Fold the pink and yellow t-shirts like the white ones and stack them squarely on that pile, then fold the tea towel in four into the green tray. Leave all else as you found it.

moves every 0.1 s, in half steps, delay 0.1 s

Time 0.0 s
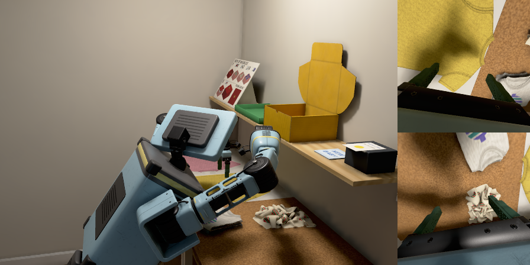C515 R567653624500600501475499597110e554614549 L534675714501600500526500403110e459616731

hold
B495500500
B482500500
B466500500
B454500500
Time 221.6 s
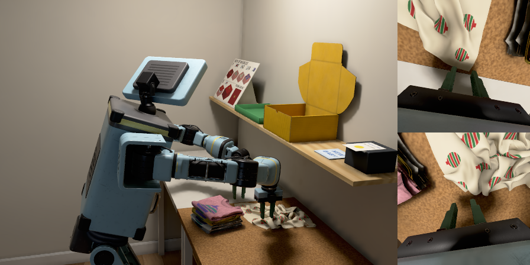C515 R577692627500600500597500525030e541617561 L553699691500600500403500475034e488629729

R500526496500500500484 L504508496
R500526496 L504510496
R500526496 L504512498
R500526498 L502512500
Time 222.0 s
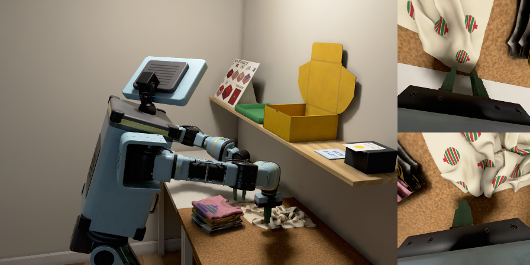C515 R577698626500600500597500525000e541620561 L554701691500600500403500475034e488630728

R500526500 L502512500
R500522506 L502512498
R500518514 L502512498
R500516518 L500512500
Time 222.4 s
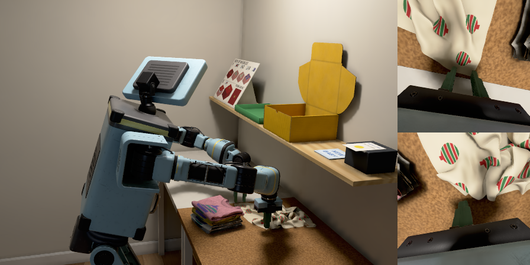C515 R577703626500600500597500525000e540623563 L555704690500600500403500475034e489631727

R500514518 L500512500
R500512516 L500512500
R500510512 L500510500
R500510510 L500508500
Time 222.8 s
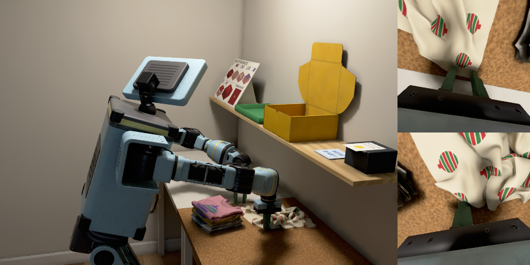C515 R577706629500600500597500525000e539626568 L555706691500600500403500475034e489632726

R500508508 L500508500
hold
hold
L500504500500500500495
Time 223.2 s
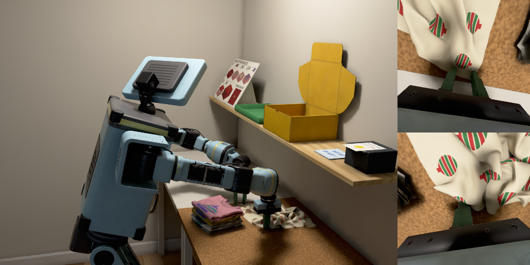C515 R577707631500600500597500525000e538626570 L555708690500600500403500475034e489633725

hold
hold
hold
L500504502500500500497
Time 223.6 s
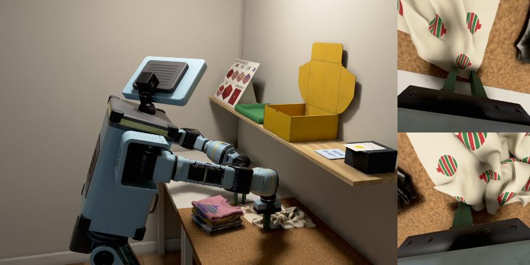C515 R577707631500600500597500525000e538626570 L555708690501600500403501475029e489633725

hold
hold
L500504502500500500496
hold
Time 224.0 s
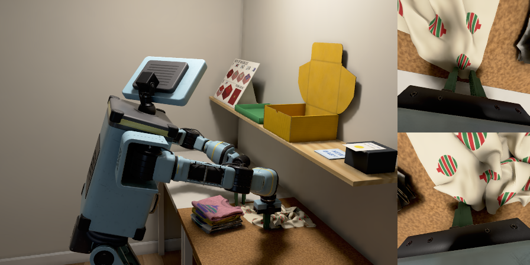C515 R577707631500600500597500525000e538626570 L555708690501600500403501475023e489633726

hold
L502504502500500500496
hold
hold
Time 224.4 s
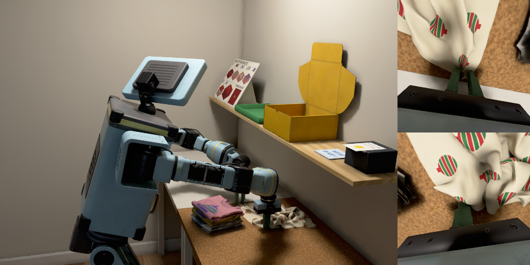C515 R577707631500600500597500525000e538626570 L555708690501600500403501475019e489633726

L500504502500500500497
hold
hold
L500504502500500502495
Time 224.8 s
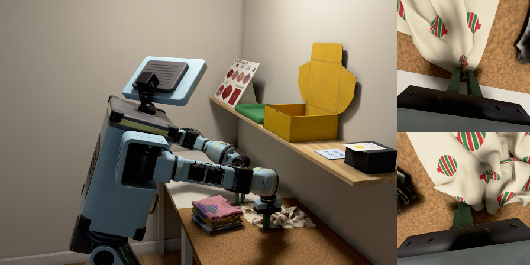C515 R577707631500600500597500525000e538626570 L555708690501600500403501475016e489633726

hold
L502504500500500500500
hold
L500504502500500500494
L500504502500500500494
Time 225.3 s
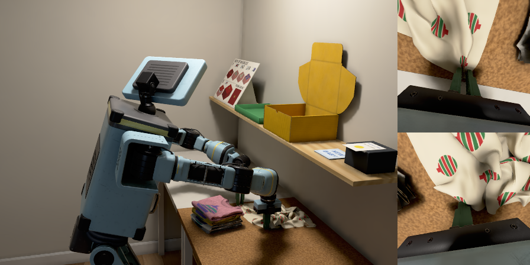C515 R577707631500600500597500525000e538626570 L555708690500600500403500475012e489633725

hold
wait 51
R496506498 L500500500
R496506494 L502498498
R494506488 L502494496
